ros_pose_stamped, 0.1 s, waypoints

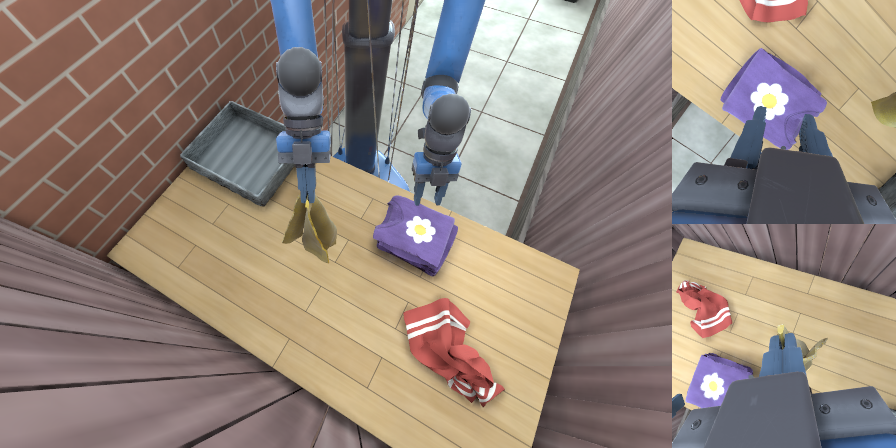R 609 -159 430, 61 0 -79, 0 -100 0, 4. L 544 120 292, 31 0 -95, 0 -100 0, 40. Base. Camera 923 -85 977, -41 -3 -91, 0 100 -3
right_pose: {position: {x: 0.6093, y: -0.1594, z: 0.4295}, orientation: {x: -0.947, y: 0.002, z: -0.322, w: 0.000}}
right_gripper: {position: 0.0041}
left_pose: {position: {x: 0.5441, y: 0.1197, z: 0.2920}, orientation: {x: -0.988, y: 0.001, z: -0.157, w: 0.001}}
left_gripper: {position: 0.0402}
base: {forward: 0.0000, left: 0.0000, turn_left: 0.000}

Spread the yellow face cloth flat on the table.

right_pose: {position: {x: 0.6088, y: -0.1590, z: 0.4557}, orientation: {x: -0.947, y: 0.003, z: -0.323, w: 0.000}}
right_gripper: {position: 0.0000}
left_pose: {position: {x: 0.5435, y: 0.1191, z: 0.3171}, orientation: {x: -0.988, y: 0.005, z: -0.156, w: 0.005}}
base: {forward: -0.0005, left: 0.0004, turn_left: 0.000}
